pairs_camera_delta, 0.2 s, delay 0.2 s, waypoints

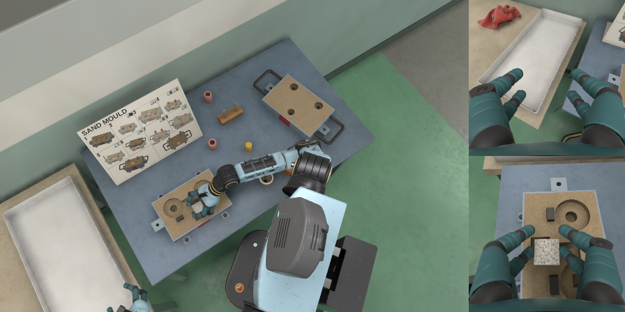R -148 199 1383, -58 58 58, -51 -81 29, 32, tips 19 -24 131, 19 24 131, -19 25 131, -19 -26 131. L -353 458 1153, -68 -17 71, 52 -80 30, 65, tips 19 41 131, 19 -41 131, -19 -41 131, -19 40 131. Base. Camera 2324, 0 -35 -94

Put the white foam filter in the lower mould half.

R: position x=-4 y=+21 z=+8 rotation rx=+0.0 ry=-1.0 rz=-1.6 grip=+1 thumb thumb_x=+0 thumb_y=+0 thumb_z=+0 index index_x=+0 index_y=+0 index_z=+0 middle middle_x=+0 middle_y=-16 middle_z=-4 ring ring_x=+0 ring_y=+17 ring_z=-5 | L: position x=+0 y=+0 z=+0 grip=+1 thumb thumb_x=+0 thumb_y=+0 thumb_z=+0 middle middle_x=+0 middle_y=+0 middle_z=+0 ring ring_x=+0 ring_y=+0 ring_z=+0 | base forward=+0 left=+0 turn_left=+0.0
